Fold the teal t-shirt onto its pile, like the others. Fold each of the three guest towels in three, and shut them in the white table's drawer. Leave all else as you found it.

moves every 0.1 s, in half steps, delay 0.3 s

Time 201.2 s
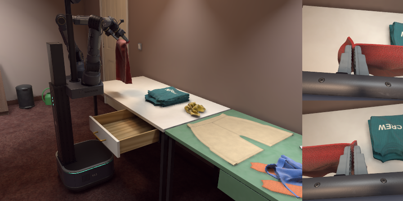C520 R450553774559570541556500417004e407512671 L422553814560569540556500417004e314510761

R464560477492500510500 L464558477492502510500e501518454
R464564477492500512500 L464564477492502512500e503518460
R470566481492500512500 L470568481492500512500e513514464
R482564488492500510500 L482566490492500510500e524504480
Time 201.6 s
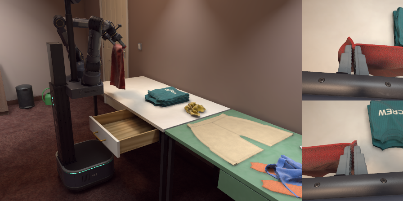C520 R442564768554576536556500417004e408513669 L414564809554576537556500417004e314514750

R504560504 L504558506496500506500e534490505
R526554520 L524554520
R547550533500500502500 L543550533
R557548541 L557548541
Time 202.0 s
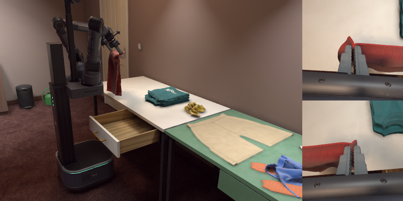C520 R437579765548581532556500417004e407512671 L410579806548581533556500417004e318515745

R563548545 L565548545
R563548545 L563548545
R559548541 L559548541
R557550537502500496500 L555550539
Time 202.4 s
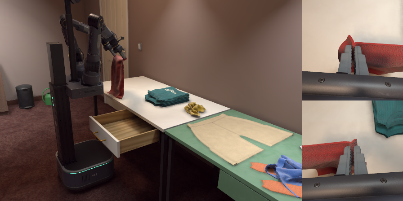C520 R448590772547582532556500417004e404507688 L420590813547582533556500417004e336510755

R555552537 L555550537502502498500
R553552537 L555550537502502496500
R553552539502502498500 L553552537502500496500
R555550539504502496500 L553552537502500496500
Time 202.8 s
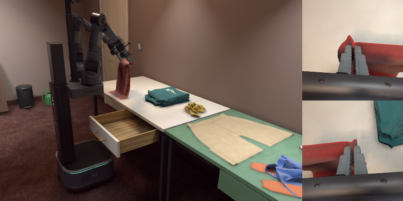C520 R461602781548582532556500417004e406507708 L433602822547582533556500417004e355510766

R555552537 L553552537
R553554535 L553552537502502498500
R551554535502500498500 L553552537502502498500
R549552535502500496500 L551554535502500496500
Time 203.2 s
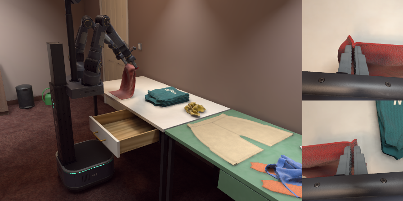C520 R471612788549581533556500417004e409510723 L443612829549581534556500417004e368513774

R547552533502500496500 L549554533
R547554531502500496500 L547554531502502496500
R545556529502500496500 L545554529504502496500
R543558529 L543556529
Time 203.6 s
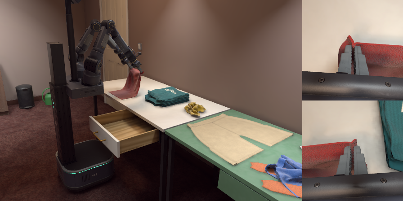C520 R483625796550580534556500417004e416519739 L455625837550580534556500417004e382521785

R540560527502500496500 L543560529502500496500
R538558527504500496500 L540560527502500496500
R536556525 L536558527504500496500
R536556523502500498500 L538554525
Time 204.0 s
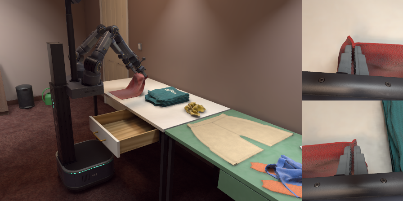C520 R493638803552578535556500417004e423531752 L465637844552578535556500417004e393531794

R536556523502500496500 L538554523502502498500
R536554525502502496500 L536554525502502498500
R536550525502502496500 L534550525502500496500
R536546523502500496500 L534546523502500496500
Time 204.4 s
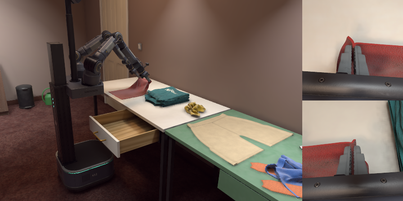C520 R502651809553577536556500417004e428545761 L474651850553576537556500417004e402545801

R534542523504500496500 L534542523504500496500
R534540523504500496500 L536540525504500496500
R534536523504500496500 L536538525504500496500
R534534523504500496500 L534534523504500496500
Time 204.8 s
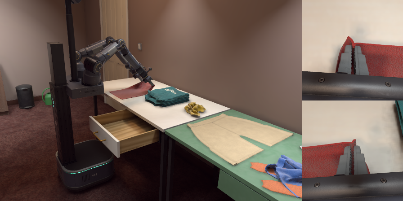C520 R511664815555574537556500417004e435563766 L484664856555574537556500417004e409562806

R534530523502500496500 L532530523502500496500
R530528519502500496500 L528526519502502496500
R518514510 L516516512
R504502502 L504504502502500498500
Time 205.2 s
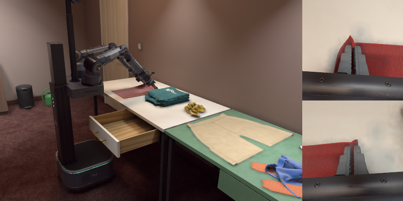C520 R519672821557572539556500417004e442575765 L492672862557572539556500417004e412576807

hold
hold
hold
R500498496500500500513 L494500504500500500513
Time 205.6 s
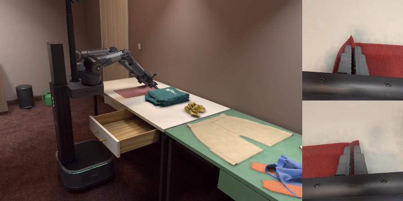C520 R523675823558571540556500417004e444579764 L495675864559571540556500417004e413580807

R502498490500500500533 L492498508500500500533
R506498486 L490498512
R508496482500502500540 L486496514498500502538
R500480484498502504500 L486480504496500504500
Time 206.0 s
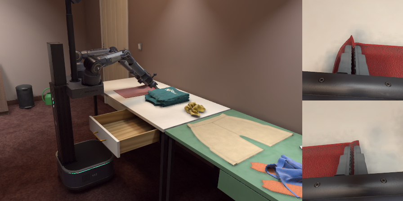C520 R523675823558571540557500418004e444579764 L495675864559570540556500417004e413580808

R492464484494500506500 L482464498494500508500
R484456482490496510500 L480454490494506512500
R478456484488490512500e549456431 L478454486492510514500
R478460486488482510500e551470429 L480462484494516514500
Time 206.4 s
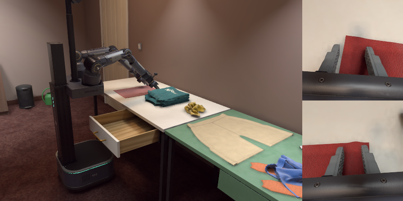C520 R524672819556573538556500417044e447574760 L492672866556574538556500417044e411575810

R480472490488478508500 L484474486496522514500
R482478492488474508500 L486478488496526516500
R482480492488474508500 L486480488496526516500
R482482490488474508500 L484480488496526514500
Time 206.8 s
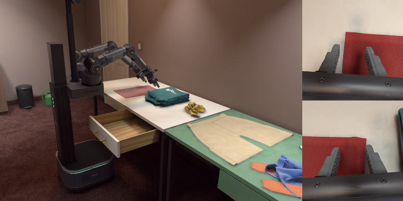C520 R520664816547580537564498423044e454567749 L488664864552580530548502412044e408567812

R482484490488472508500 L484484486496526514500
R482484490486472508500 L486484488496528514500
R482486490486472510500 L486486486496528516500
R482488490486472510500 L486488488496528516500
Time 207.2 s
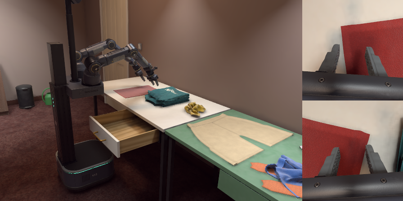C520 R516660815533587537580495440044e462566736 L485660861547587516527504404044e404561819

R484490490486472508500 L486490488496528516500
R484492492486472508500 L486492488496528516500
R482494490486472508500 L486492488496528516500
R484494488486470508500 L484494488496528516500
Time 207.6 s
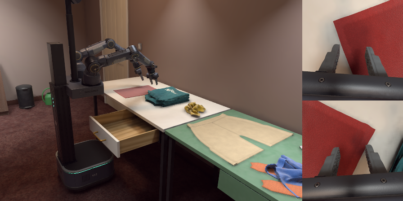C520 R513658813521592534590496456044e465568732 L483658859539592506507503400044e402561821

R486496490488472508500 L486496488498528514500
R486498490488472504500 L486496490500528512500
R486496490488470500500 L486496490504530510500
R486494490490470498500 L486496492506530508500
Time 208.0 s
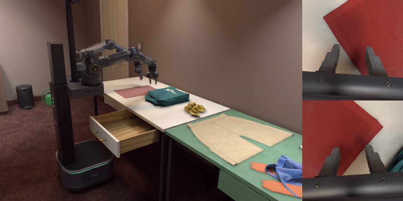C520 R510657811506596527598499479044e466573733 L479657856526596496483501402044e402565824

R488496490490472496500 L488496490504530508500
R490496492490472496500 L488496492504528508500
R488498492490472498500 L488498494506528508500e508510490
R488498490490472498500 L486498492506528508500e510508490
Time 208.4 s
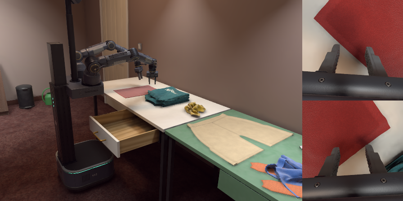C520 R507656809502598520600498502044e465574735 L477656854518598494461502408044e403566824

R490496490490472498500 L488496492506528508500e510510492
R492496492492474498500 L488496494506526508500
R492498492492474498500 L490498494504526508500
R490498492492474498500 L490498494504524508500
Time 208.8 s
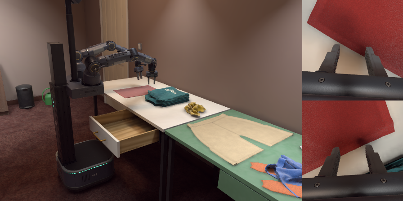C520 R505656808500599513598497521044e464574737 L475656853512599495444502417044e404566822

R492498492492478498500 L490498496504522506500
R492498492492478498500 L490498496504522506500
R492498494492480498500 L490498494504522506500
R494498494492480498500 L492498494504520506500
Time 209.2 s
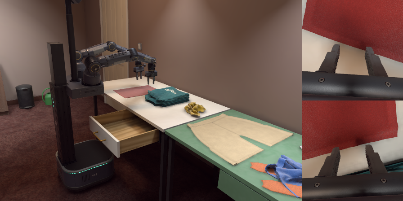C520 R504656806499600506591498542044e463574739 L473656852505600497428501431044e405567821

R494498494494482498500 L492498496504516504500
L494498498502510502500
hold
hold
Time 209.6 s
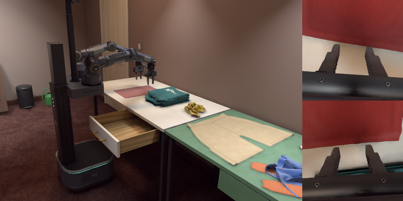C520 R503656805500600500584500555044e462575741 L472656852500600499418500443044e406567819

hold
B504500500
B514500500
R500500500500498500500 B528501499
B540501498
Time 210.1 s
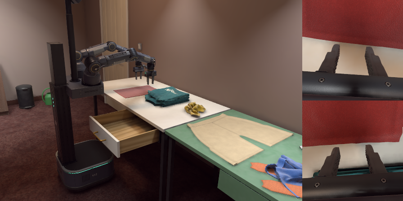C520 R503656805500600500583500556044e463575741 L471655852500600500417500444044e406567820

R502502502500500500500 B545501498
R498498498 B543501499
B535501499
B522501499
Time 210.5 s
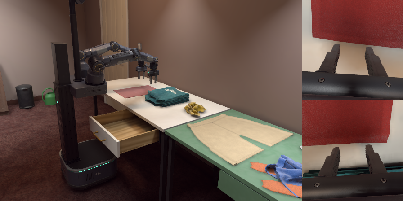C520 R514656812500600500583500556044e475575750 L483656859500600499417500444044e419568829

R494494496
hold
hold
hold
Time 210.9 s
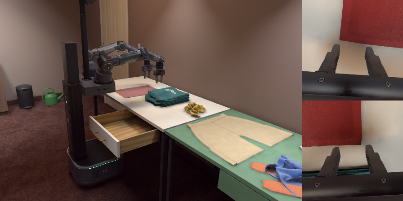C520 R525656820500600500583500556044e484574755 L494656867500600499417500444044e428566835

hold
hold
hold
R496514496500500500497 L498514498500500500497
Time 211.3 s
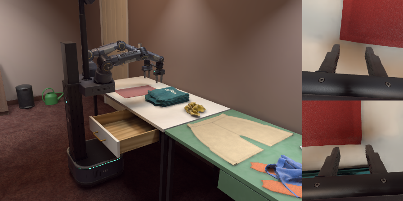C520 R524656819500600500583500556044e483575756 L493655866500600500417500444044e427567835

R498532494500502500500 L500532498500502500496
R498542492 L500544498
R498546492500502500500 L502546498
R498548492500502500495 L502546498502502500497
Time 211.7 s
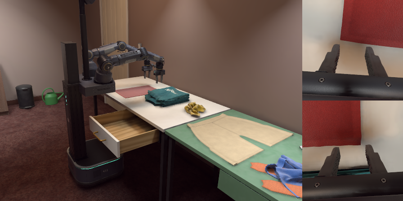C520 R524657819500600500583500556044e484575756 L494657866500600499417500444044e428568835

R498548492500502498495 L500548498502504500496
R496542492500502498500 L500544498
R496534494500502500500 L500536498
R498520496 L498520498
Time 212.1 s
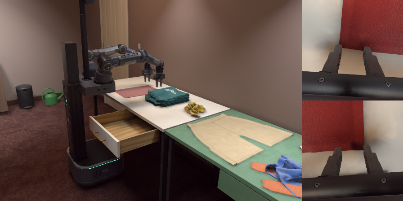C520 R524669818500600500584500554036e484582756 L495669866500600500416500446036e430579835

hold
hold
hold
hold
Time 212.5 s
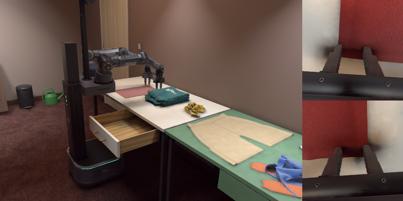C520 R524675817500600500585500553036e484585756 L495675866500600500416500447036e430583835

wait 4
R498502498 L496502500
R498510498 L496510500
R498516498 L498516500500502500500
R498516498 L498516498
R498512498 L498514498
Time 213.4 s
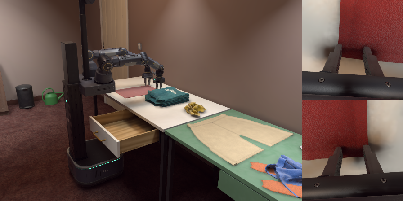C520 R524675817500600500585500553036e484585756 L495675866500600500416500446036e430583835

R496508498 L496510498
hold
L496506498
hold
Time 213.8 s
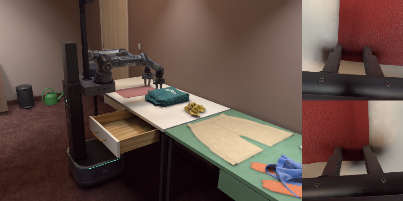C520 R524678817500600500585500553036e484587757 L495678866500600500415500447036e430587835

R498504498
hold
L496504498
R496502498500500500490 L496504496500500500490
R494502496500500500490 L494504496500500500490
R492504494500500500490 L492504494500500500490
R490504494 L490504492498500500490
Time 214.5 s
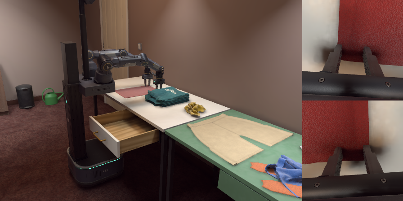C520 R524678817500600500585500553036e484587757 L495678866500600500415500447036e430586835

R490504494 L490504494498500500490
R492502494500500500490 L490504494500500500490
R490504494500500500490 L490504494500500500491
R492504494500500500491 L490504494
